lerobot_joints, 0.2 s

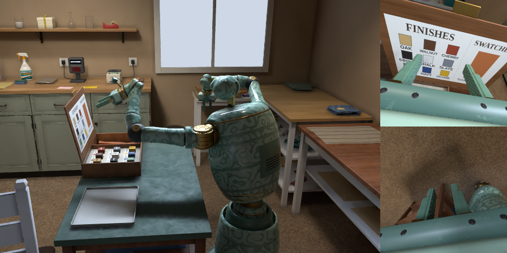R joints 144 44 -115 95 -111 111 -111, 584 -282 170, 9 -15 -99, -87 -50 -1, 30. L joints 109 49 -53 91 70 -137 108, 669 472 342, 57 71 -41, 78 -63 -1, 78. Torso joints 143. Base. Camera -907 1364 834, 67 -67 -33, -70 -71 1
{"right_j1.pos": 144.1, "right_j2.pos": 43.8, "right_j3.pos": -114.7, "right_j4.pos": 94.8, "right_j5.pos": -111.4, "right_j6.pos": 111.4, "right_j7.pos": -110.8, "right_grip.pos": 27, "left_j1.pos": 109.1, "left_j2.pos": 48.5, "left_j3.pos": -53.5, "left_j4.pos": 91.3, "left_j5.pos": 70.0, "left_j6.pos": -137.0, "left_j7.pos": 108.1, "left_grip.pos": 71, "t1.pos": 142.9, "forward.pos": 0.0, "left.pos": 0.0, "turn_left.pos": 0.0}

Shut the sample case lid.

{"right_j1.pos": 144.1, "right_j2.pos": 43.8, "right_j3.pos": -114.6, "right_j4.pos": 94.8, "right_j5.pos": -111.4, "right_j6.pos": 111.4, "right_j7.pos": -110.8, "right_grip.pos": 27, "left_j1.pos": 111.8, "left_j2.pos": 46.6, "left_j3.pos": -56.9, "left_j4.pos": 86.7, "left_j5.pos": 57.4, "left_j6.pos": -126.1, "left_j7.pos": 100.6, "left_grip.pos": 71, "t1.pos": 142.9, "forward.pos": 0.0, "left.pos": 0.1, "turn_left.pos": 0.0}
